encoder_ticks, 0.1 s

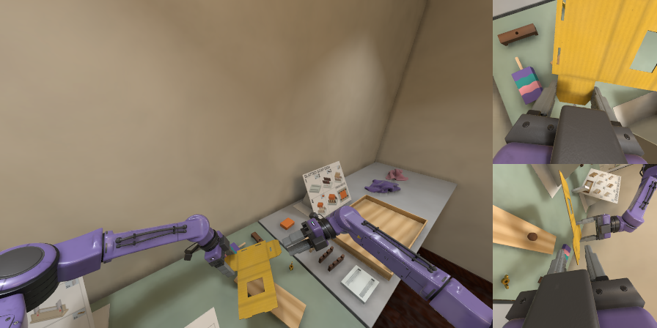R joints 70 48 112 79 -19 -89 -140, 557 -130 1101, -13 87 -48, -5 47 88, 38. L joints 103 38 64 92 -46 -57 -28, 556 79 1010, 8 -46 -88, -99 -10 -3, 65. Torso joints 833. Base. Camera 142 3 1586, 92 3 -39, 4 -100 0
2846,2593,3317,2948,1833,1037,459,38,3218,2479,2781,3091,1522,1396,1724,65,833,0,0,2048

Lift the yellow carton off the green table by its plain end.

2831,2586,3319,2930,1835,1035,424,38,3197,2484,2778,3120,1491,1447,1759,60,834,0,0,2048
